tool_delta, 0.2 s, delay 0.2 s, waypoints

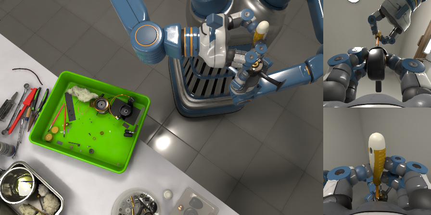R 189 439 286, 99 -11 -3, -1 17 -99, 12, tips 0 -18 107, 15 17 109, -15 16 109. L 227 581 293, -17 -98 -8, -72 18 -67, 22, tips 0 23 115, 16 -22 116, -15 -23 117. Camera 901, 0 95 31, 100 0 0

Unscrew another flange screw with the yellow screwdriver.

R500499500500500500488t500510492i500491494m499493495 L500500497500500490485t500484491i492513493m508512494
